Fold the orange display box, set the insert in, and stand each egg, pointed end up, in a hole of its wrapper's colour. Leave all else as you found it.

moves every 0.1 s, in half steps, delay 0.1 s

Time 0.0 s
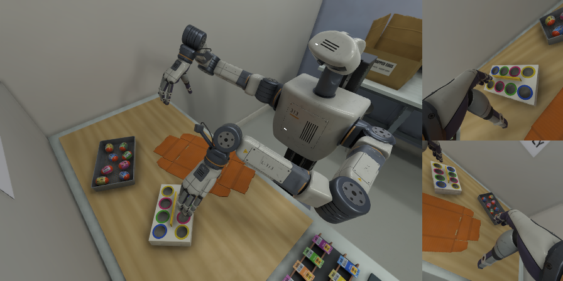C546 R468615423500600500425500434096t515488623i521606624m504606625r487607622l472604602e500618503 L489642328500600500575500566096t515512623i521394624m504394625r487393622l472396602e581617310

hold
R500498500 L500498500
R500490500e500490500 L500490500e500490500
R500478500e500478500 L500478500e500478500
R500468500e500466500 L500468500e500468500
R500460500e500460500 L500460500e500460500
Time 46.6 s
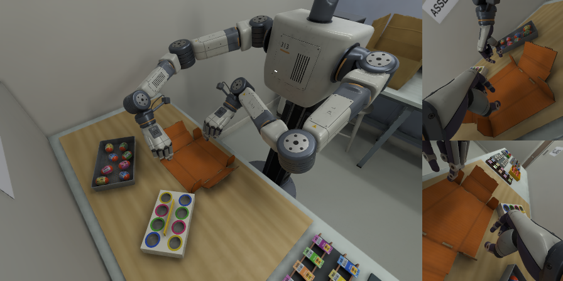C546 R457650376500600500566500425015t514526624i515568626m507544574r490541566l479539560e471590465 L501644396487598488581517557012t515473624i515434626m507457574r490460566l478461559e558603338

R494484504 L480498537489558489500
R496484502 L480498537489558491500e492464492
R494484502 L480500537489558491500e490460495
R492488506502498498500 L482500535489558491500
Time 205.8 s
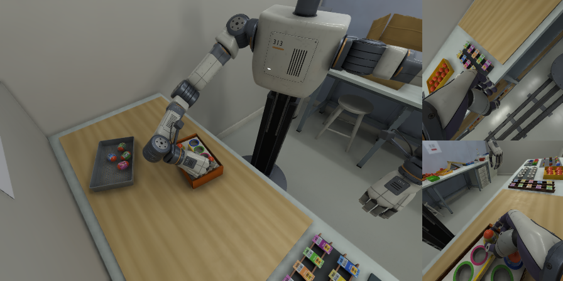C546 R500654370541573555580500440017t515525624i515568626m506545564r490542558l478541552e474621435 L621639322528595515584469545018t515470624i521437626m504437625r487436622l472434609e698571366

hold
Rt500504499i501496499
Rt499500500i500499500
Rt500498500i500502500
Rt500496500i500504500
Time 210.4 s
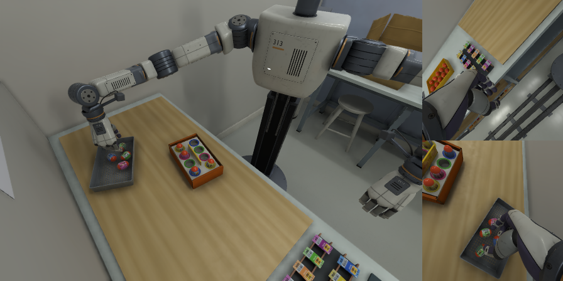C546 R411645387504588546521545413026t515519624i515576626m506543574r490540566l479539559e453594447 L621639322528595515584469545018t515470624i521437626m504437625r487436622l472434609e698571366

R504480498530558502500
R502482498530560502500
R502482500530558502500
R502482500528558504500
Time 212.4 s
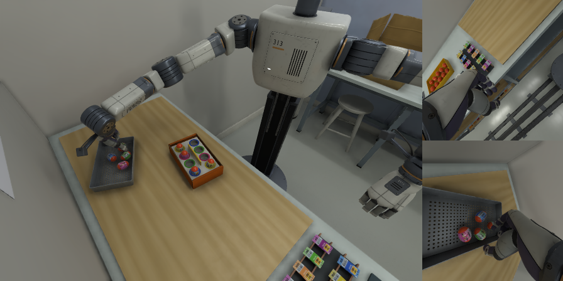C546 R410651385535592519417521552026t515519624i515576626m506543574r490540566l479539559e459594433 L621639322528595515584469545018t515470624i521437626m504437625r487436622l472434609e698571366

R500502500502508504500
R500500502500502502500
hold
hold
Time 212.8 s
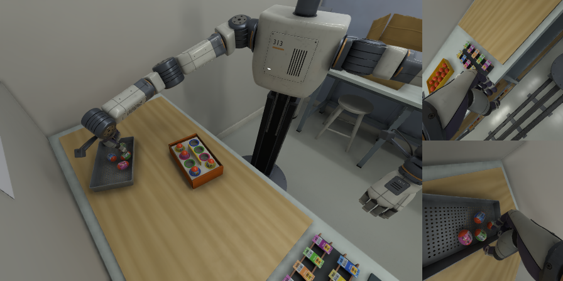C546 R410652385533593518419517557026t515519624i515576626m506543574r490540566l479539559e460594431 L621639322528595515584469545018t515470624i521437626m504437625r487436622l472434609e698571366

R500500508500504500500
R499500514500508500500
R499500512
R500500504
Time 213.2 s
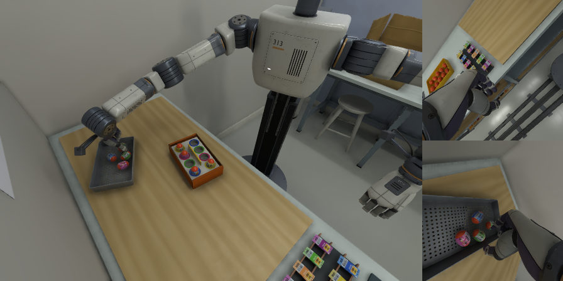C546 R410652387533593517421517559026t515519624i515576626m506543574r490540566l479539559e459595433 L621639322528595515584469545018t515470624i521437626m504437625r487436622l472434609e698571366

hold
hold
R500516500
R500534500
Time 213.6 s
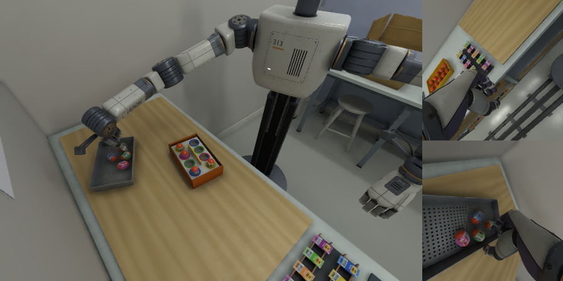C546 R410652387533593517421517559026t515519624i515576626m506543574r490540566l479539559e459595433 L621639322528595515584469545018t515470624i521437626m504437625r487436622l472434609e698571366

R500544500
R500542500
R500542500
R500538500t500505500i500493499
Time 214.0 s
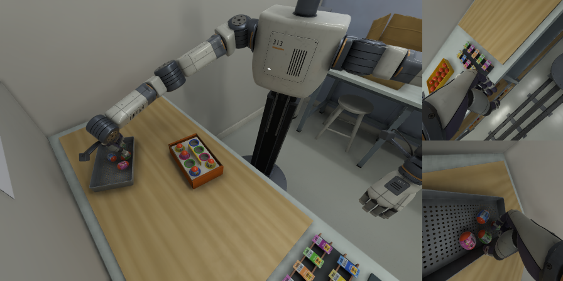C546 R410660387534593517422518559026t515519624i515576626m506543574r490540566l479539559e461598431 L621639322528595515584469545018t515470624i521437626m504437625r487436622l472434609e698571366

R502524500t500501500i500497499
Rt500506500i501493499m500500499r500500499l500500499
Rt500503500i500496500m500500501r499500500l500500501
hold
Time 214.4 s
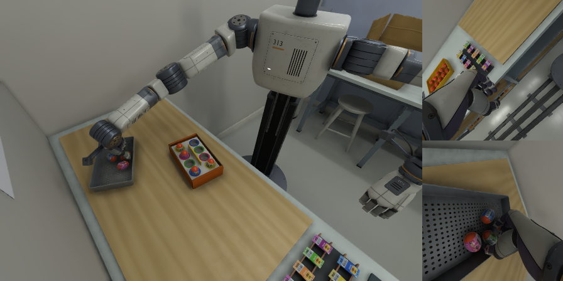C546 R410665387534593517421517559019t515523624i515570625m506543574r490540565l478539559e463599430 L621639322528595515584469545018t515470624i521437626m504437625r487436622l472434609e698571366

Rt500499500i500502500m500500501r500500501
Rt500503499i500498499m500500499r500500499l501500499
Rt500506499i501495499m500500497r500500497l501500497
Rt500507499i500493499r500500497
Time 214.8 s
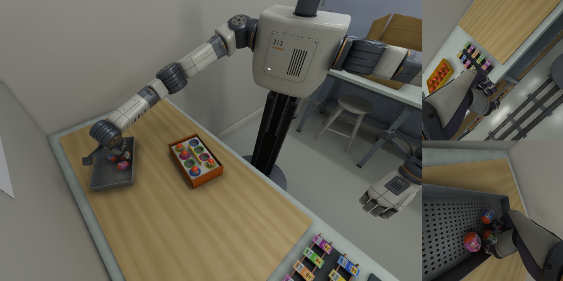C546 R410665387534593517421517559018t515524624i515569625m506543574r490540566l479539559e463599430 L621639322528595515584469545018t515470624i521437626m504437625r487436622l472434609e698571366

Rm500500497r500500497l500500497
R500494500m500500497r500500497
R498464498500494500500i501494499m500500497l500500498e483486513
R498436494500486500500t500506499m500500497r500500497l501501498e473476524
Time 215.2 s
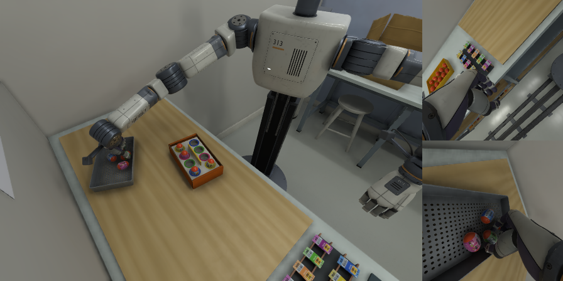C546 R411664387534593517421517559016t515525624i515568625m507543570r490540562l479540556e463599430 L621639322528595515584469545018t515470624i521437626m504437625r487436622l472434609e698571366

R497440486500470500500m500500497l501501498
R499466480500454498500
R499488474500442500500m500500497r500501498l500501498
R496498470500436500500
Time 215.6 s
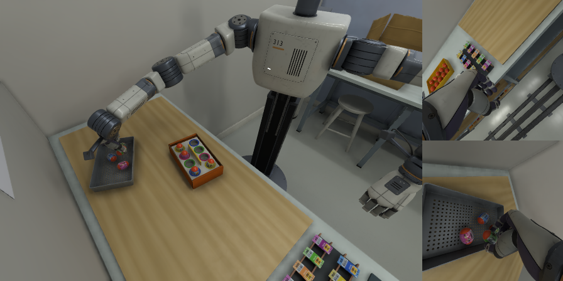C546 R410653384528593525409518538016t515525624i515568625m507543567r490540559l479540554e459596435 L621639322528595515584469545018t515470624i521437626m504437625r487436622l472434609e698571366

R496502472500432500500
R496500472500434500500m500501499r500502499
R497500474500434500500
R499500474500434500500
